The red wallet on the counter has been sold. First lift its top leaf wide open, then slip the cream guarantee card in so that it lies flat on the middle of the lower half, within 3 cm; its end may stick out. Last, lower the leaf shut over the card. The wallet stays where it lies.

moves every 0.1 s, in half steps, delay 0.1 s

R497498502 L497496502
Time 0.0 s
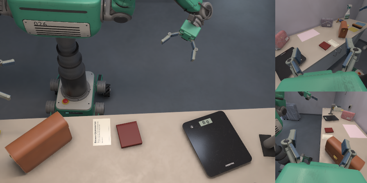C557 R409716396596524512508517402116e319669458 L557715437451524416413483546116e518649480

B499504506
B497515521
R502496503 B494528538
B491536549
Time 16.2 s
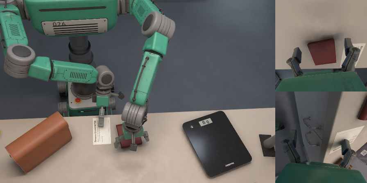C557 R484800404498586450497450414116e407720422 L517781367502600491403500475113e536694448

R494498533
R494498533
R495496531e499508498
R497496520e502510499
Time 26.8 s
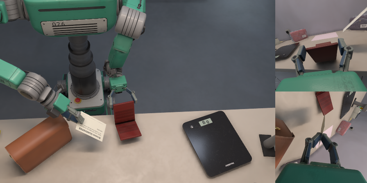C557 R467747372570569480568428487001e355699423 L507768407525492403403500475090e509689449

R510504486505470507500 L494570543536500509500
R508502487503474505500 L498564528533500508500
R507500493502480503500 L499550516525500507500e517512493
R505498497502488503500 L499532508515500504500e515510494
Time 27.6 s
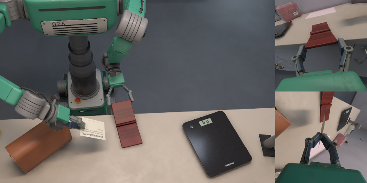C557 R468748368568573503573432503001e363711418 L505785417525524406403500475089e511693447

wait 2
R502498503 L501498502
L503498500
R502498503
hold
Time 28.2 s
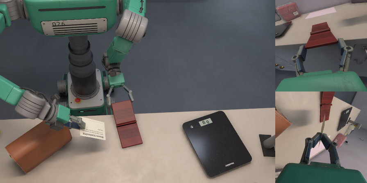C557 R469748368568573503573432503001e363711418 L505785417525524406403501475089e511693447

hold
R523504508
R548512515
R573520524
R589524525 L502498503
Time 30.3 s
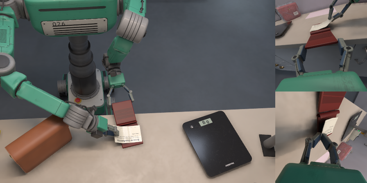C557 R500782377569573503573431503001e390728416 L505785417525524406403500475089e511693447

hold
hold
hold
hold
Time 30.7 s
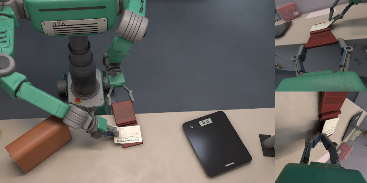C557 R500783377568573503573431503001e390729416 L505785417525524406403500475089e511693447

R497496502
hold
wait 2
R500496503500500500511
hold
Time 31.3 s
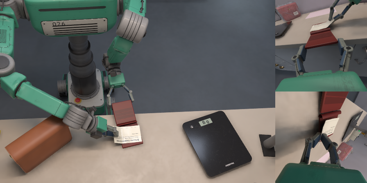C557 R500783377568573503573431503001e389729416 L505785417525524406403500475089e511693447

hold
hold
hold
hold
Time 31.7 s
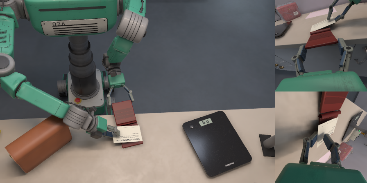C557 R500783377568573503573431503017e389729416 L505785417525524406403500475089e511693447

R491496501
R479494498
R468492496
R466492497
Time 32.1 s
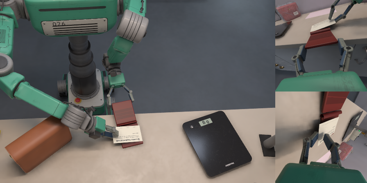C557 R497783376568573503573431503017e388728416 L505785417525524406403500475089e511693447

R486494500
R517496503e525498504
R545496508e552504507
R561494510e567510511
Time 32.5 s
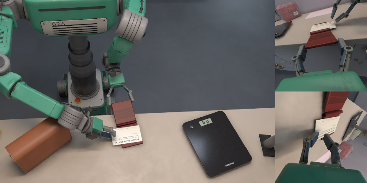C557 R497782376569573503573431503017e386728415 L505785417525525406403501475089e511693447

R561500510
R552506507
R532508504
R515512504
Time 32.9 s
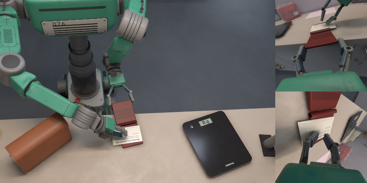C557 R509783377568573504573432503017e398730418 L505785417525524406403500475089e511693447

R502512503
R497506502
hold
hold
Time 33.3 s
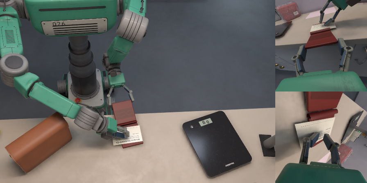C557 R510785377568573503573431503016e400731419 L505785417525525406403500475089e511693447

L500490500506500501500
L499482498515500504500
L499474496523500505500
L501468494530500508500
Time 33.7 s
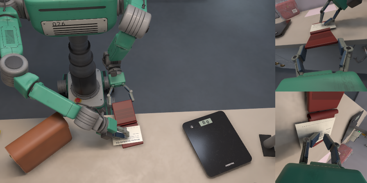C557 R510785377569573503573431503015e400732419 L505784417524532408403501475089e513688449

L503466490533500508500
L504464488536500509500
L502464486537500511500
L502466486537500511500e547440570
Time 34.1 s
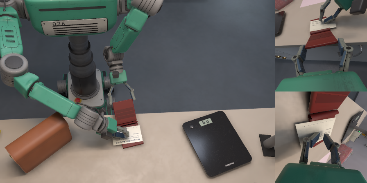C557 R510785377568573503573431503015e400732419 L506777414522554419403501475089e524671461

L503468483537500511500e528450564
L503472483537500508500e502456555
L503472480537500508500e478462548
L502474479536500509500e473472534
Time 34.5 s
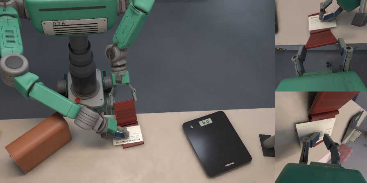C557 R510785377568573503573432503015e400732419 L507772410517575436403501475089e530659475

L501474474534500510500e498490514
L501476474531500510500
L504478468531500510500
L508478460534500510500
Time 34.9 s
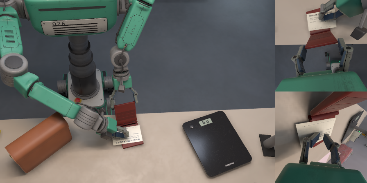C557 R509785377568573503573431503015e400732419 L508767405513589456403501474089e530656480

L513478449537502511500
L516482442537502511500
L513490439529502509500
L512498440515502504500
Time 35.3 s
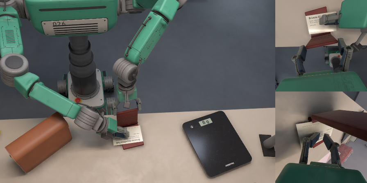C557 R510785377568573503573432503015e400731419 L512763393506598481403500474089e547669471

R492488503 L509504450506502501500
R485474503 L506508464
R467464509 L511510467
R443458506 L517512468
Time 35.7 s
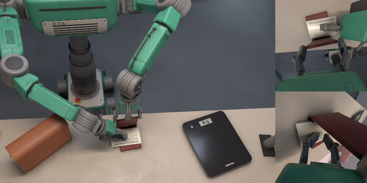C557 R508784375568573506574432501016e400732419 L512763386501599486402498480090e548677464

R427446508 L518516470497484492506
R420440498 L501512484
R430428505e430448495 L501508487
R438422510497500500500 L504506488
